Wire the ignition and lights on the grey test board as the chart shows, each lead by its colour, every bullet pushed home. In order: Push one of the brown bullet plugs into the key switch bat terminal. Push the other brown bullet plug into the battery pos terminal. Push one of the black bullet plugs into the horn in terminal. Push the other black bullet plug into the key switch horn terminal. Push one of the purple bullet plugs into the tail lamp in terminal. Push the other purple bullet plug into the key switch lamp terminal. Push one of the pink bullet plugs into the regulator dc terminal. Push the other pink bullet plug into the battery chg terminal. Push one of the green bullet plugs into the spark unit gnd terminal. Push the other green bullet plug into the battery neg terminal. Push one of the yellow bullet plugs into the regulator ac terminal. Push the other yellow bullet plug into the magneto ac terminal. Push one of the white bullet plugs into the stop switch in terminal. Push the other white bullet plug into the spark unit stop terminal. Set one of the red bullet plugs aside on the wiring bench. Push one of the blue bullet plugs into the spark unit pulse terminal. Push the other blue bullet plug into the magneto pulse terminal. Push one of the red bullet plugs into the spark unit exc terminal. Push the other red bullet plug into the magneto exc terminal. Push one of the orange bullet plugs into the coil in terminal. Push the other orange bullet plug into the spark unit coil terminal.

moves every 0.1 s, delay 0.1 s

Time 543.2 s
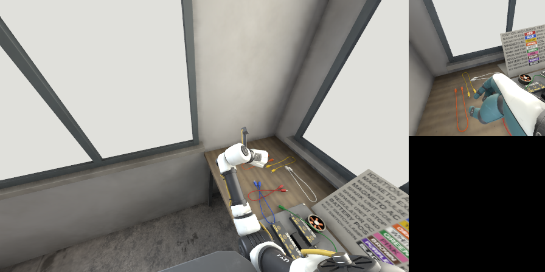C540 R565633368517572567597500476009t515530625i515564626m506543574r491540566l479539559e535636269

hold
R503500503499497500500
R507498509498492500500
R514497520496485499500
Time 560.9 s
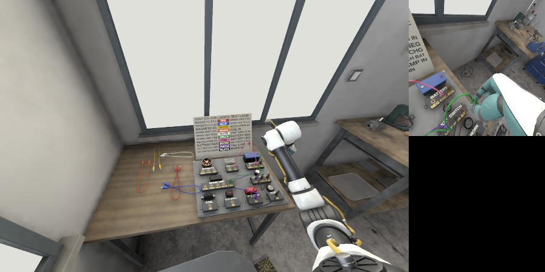C539 R593634372482598507589513543000t515536624i516556625m507546563r490543556l478542551e585617286

R477514499516536494500
R473515497518534493500
R470516496520532493500
R468518496521529493500
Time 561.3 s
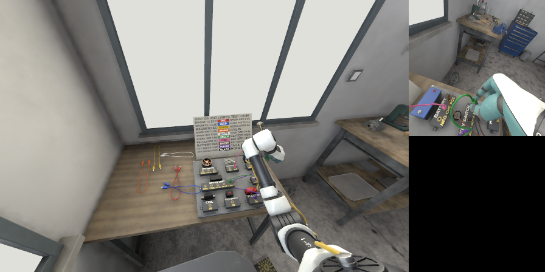C539 R585638372500594533600501497000t515536624i516556625m507546563r490543556l478542551e564628286

R469519497521526494500
R472521501520522494500t504529486i506471484r499500499
R478522506517518495500t503522492i504478490m500500499l500500499
R487523513512513496500t503516494i503483493
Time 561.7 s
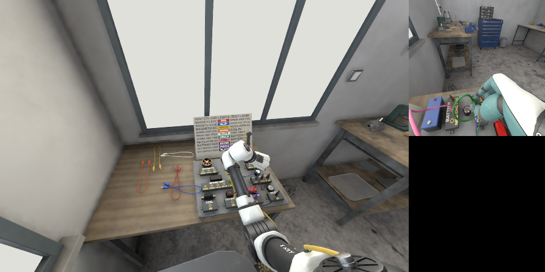C539 R574644372524581553592498461000t515536624i516556625m507546563r490543556l478542551e545633282

R494525519508508497500
R502526524504504498500t503517494
R506526526
R508525526t503522492i504480491m500500501l500499501
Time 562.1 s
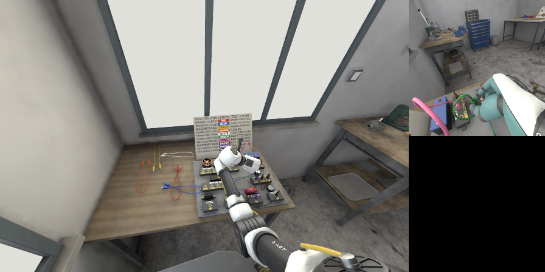C539 R571653378536572559586499449001t516535624i516556625m507546562r489543555l478542550e538630286

R507525524500500501500t504526490i505476489
R506523520t504529487i505473486
R505521518t505532485i507469483
R504518514t505535482i507466480
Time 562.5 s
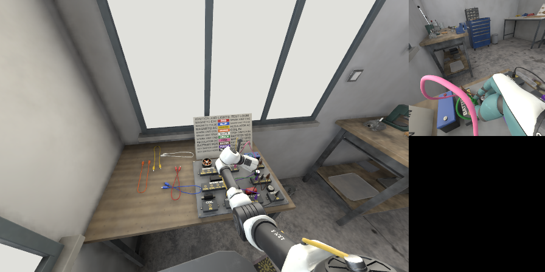C539 R573662387536572559586500448000t516536624i516556625m507546562r489543555l477542551e538625294

R503514512t505537481i508464479
R502511509t504534483i507467482
R502508507t503527488i505473487m500500499l501501499
Rt502520493i503480492
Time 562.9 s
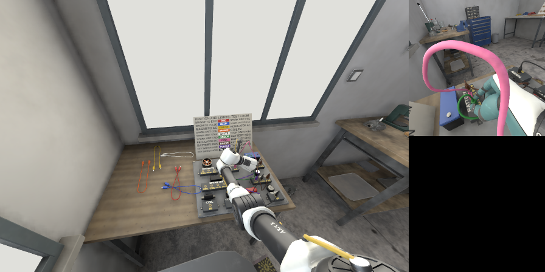C539 R575668390536572559586500448000t515536624i516556625m507546562r489543555l477542551e538621300

Rt502518494i503481493
Rt504518494
Rm500500501l500500501
Rt508518494i503480492
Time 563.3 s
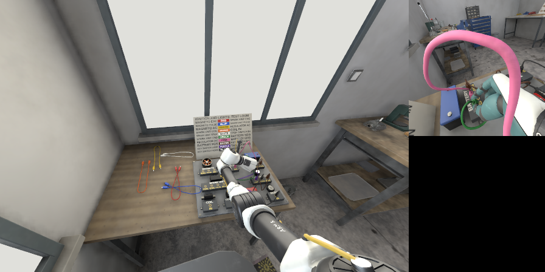C539 R575668391536572559586500449000t509538624i517557626m507546562r489543555l478542550e538620300

hold
hold
R501503504i491487494
R501503506
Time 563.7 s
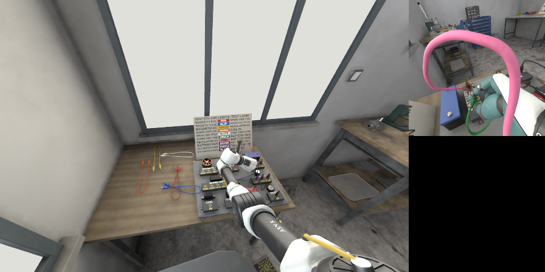C539 R575668391536572559586500449000t508543622i528551625m507546563r489543555l477542551e538620300

R501503506
R501502505t511513496i497483492
hold
hold
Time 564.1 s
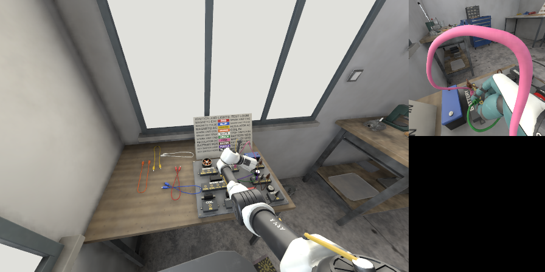C539 R575669392536572559586500449000t504542622i521554626m507546563r489543555l477542551e538619302

hold
Rt512510497i498486494
Rt512508499i497489496
Rt512506499i497491496
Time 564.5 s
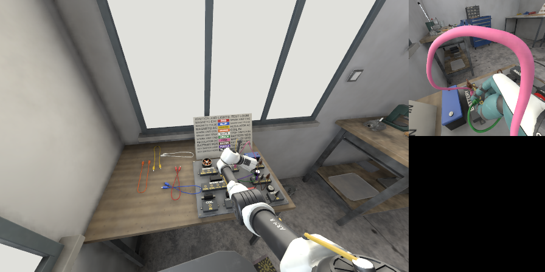C539 R575669392536572559586500449000t504542622i521554626m507546563r489543555l477542551e538619302

Rt511506500i498491497l501499500
Rt510508499m500499501r500500501
Rt508508498i500491497l501499501
Rm500499502r500499502
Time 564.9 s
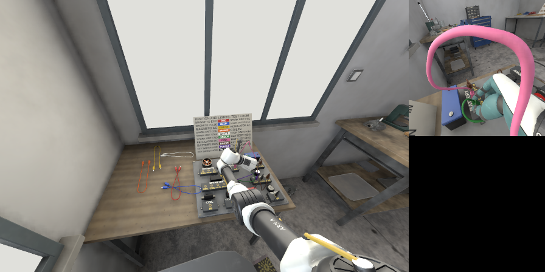C539 R575669392536572559586500449000t509536625i517557626m507545563r489543556l478542551e538619302

Rt506509498i501491497l501500502
Rm500500502r500499502
Rl501499502
Rm500500502
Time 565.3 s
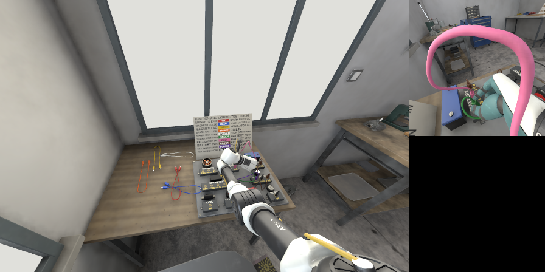C539 R575669392536572559586500449001t511535625i516557626m507544565r490542558l478541553e538619302

R501502503i501492498r500500501
R502502505
R503502506t504509498
R505502508
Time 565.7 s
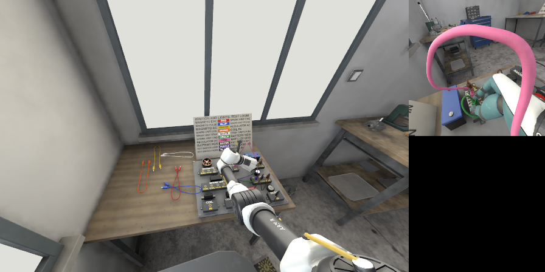C539 R575669392536572559586500449001t511535625i516557627m507544567r490542559l479540554e538619302

R505503508m500500501
R504504507
R502506504
hold
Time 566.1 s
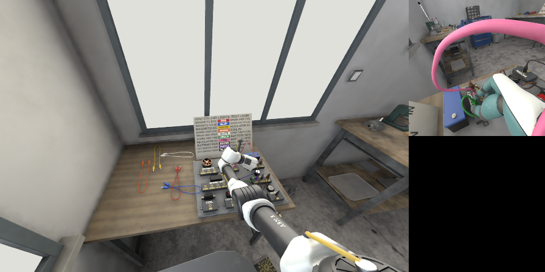C539 R577669394536572559586500449001t511535625i516557627m507544568r490542559l479540554e538616304

R500504503
hold
hold
hold
Rt504510498i501490497
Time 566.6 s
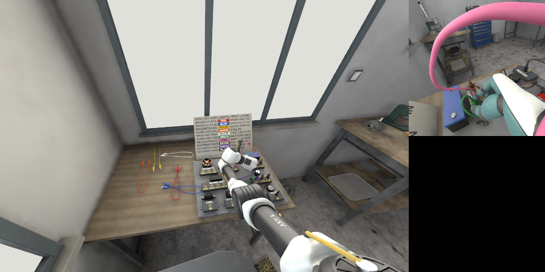C539 R577670394536572559586500449001t511535625i516557627m507544568r490542559l479540554e538616305

R501503503t504511497i501489496m500500499
R501504502r500500499
R501505502m500500498l500501499
Ri502489497
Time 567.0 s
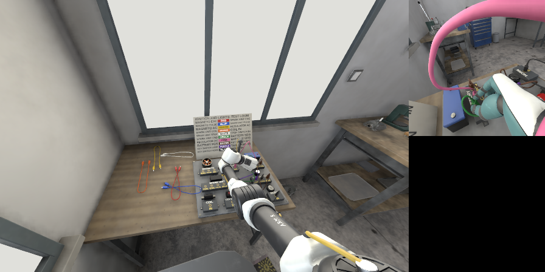C539 R577670394536572559586500449001t511535625i516557626m507544567r490542559l479540554e538616305

R501504503
hold
hold
Rt504513497i502487496m500500499r500500499
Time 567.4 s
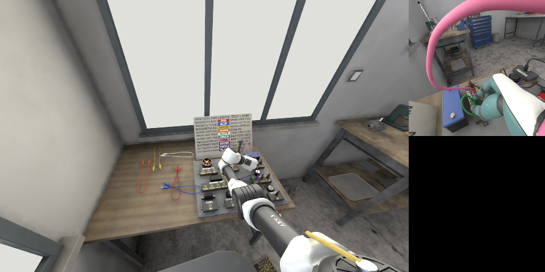C539 R577671394536572559586500449000t512535625i516557627m507544566r490542559l478541553e538616305

Rt504514496i502486495m500500498r500501498l500500499
Rt504516495i502484494
Rt504518494i502482493l500501499
R500503502t504520494i502481493m500501499r500500499
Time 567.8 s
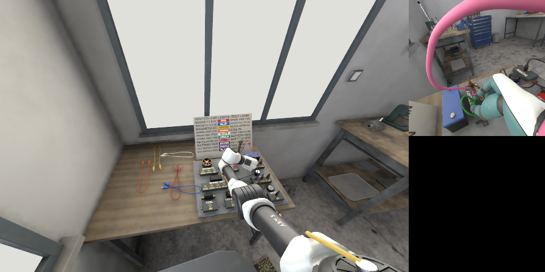C539 R577671394536572559586500449000t512535625i517556627m507544564r490543557l478541552e538616305

R499504501l501500499
R498504499
R498504498t504518494i503483494
R498505497t504519494i503481493
